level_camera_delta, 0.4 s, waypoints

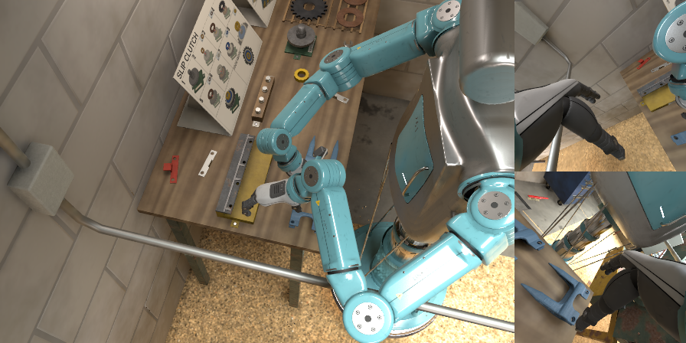R 85 1256 611, -6 98 -21, 97 0 -26, 96, tips 15 -12 123, 21 106 124, 4 106 125. L -14 1087 494, 0 100 0, 100 0 -3, 96, tips 15 12 123, 21 -106 124, 4 -106 125. Base. Camera 2256, -4 88 48, 100 5 0

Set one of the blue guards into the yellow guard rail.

R502524502500500500500 L501500501500500500500 B500500499
